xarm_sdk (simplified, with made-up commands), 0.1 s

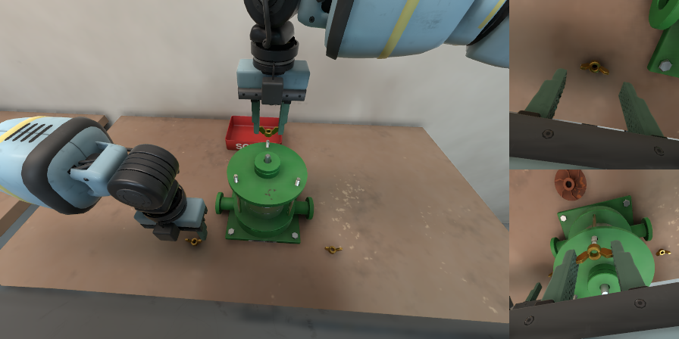R 507 -5 244, 1 0 -100, 0 -100 0, 39. L 341 166 67, 0 0 -100, 0 -100 0, 62. Base. Camera 192 5 483, 64 4 -77, 6 -100 0
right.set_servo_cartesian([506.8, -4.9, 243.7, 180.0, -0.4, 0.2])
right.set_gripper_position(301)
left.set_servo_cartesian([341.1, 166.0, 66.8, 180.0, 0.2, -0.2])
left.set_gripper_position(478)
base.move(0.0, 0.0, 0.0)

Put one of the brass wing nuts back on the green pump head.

right.set_servo_cartesian([507.9, -5.9, 239.7, 180.0, -0.4, 0.2])
right.set_gripper_position(185)
left.set_servo_cartesian([341.2, 166.1, 66.9, 180.0, 0.2, -0.1])
base.move(-0.1, -0.1, 0.0)
